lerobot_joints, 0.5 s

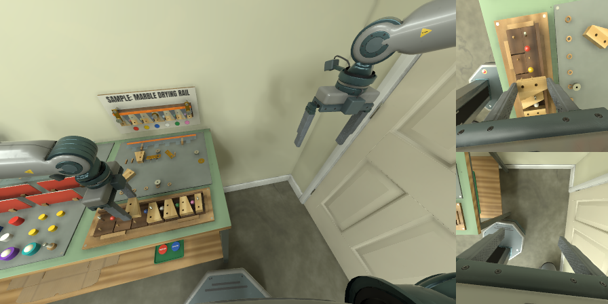R joints -26 135 29 122 -57 66 -134, 473 -321 278, 0 0 -100, 0 -100 0, 128. L joints 110 66 -122 141 -96 75 -9, 392 319 90, 1 0 -100, 99 14 1, 69. Torso joints 727. Base. Camera 134 -5 598, 70 -5 -72, -7 -100 0
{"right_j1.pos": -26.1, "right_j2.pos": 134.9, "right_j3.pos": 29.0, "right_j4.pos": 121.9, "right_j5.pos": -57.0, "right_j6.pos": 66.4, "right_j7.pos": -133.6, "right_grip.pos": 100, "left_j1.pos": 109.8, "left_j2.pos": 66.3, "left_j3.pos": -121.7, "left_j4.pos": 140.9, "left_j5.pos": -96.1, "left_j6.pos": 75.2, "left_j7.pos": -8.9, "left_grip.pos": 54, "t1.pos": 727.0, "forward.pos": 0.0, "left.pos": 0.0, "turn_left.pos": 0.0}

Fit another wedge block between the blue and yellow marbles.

{"right_j1.pos": -26.0, "right_j2.pos": 134.9, "right_j3.pos": 29.0, "right_j4.pos": 121.9, "right_j5.pos": -57.1, "right_j6.pos": 66.4, "right_j7.pos": -133.5, "right_grip.pos": 100, "left_j1.pos": 106.9, "left_j2.pos": 66.6, "left_j3.pos": -122.6, "left_j4.pos": 141.7, "left_j5.pos": -99.5, "left_j6.pos": 74.3, "left_j7.pos": -7.4, "left_grip.pos": 46, "t1.pos": 727.1, "forward.pos": 0.1, "left.pos": -0.2, "turn_left.pos": 0.0}
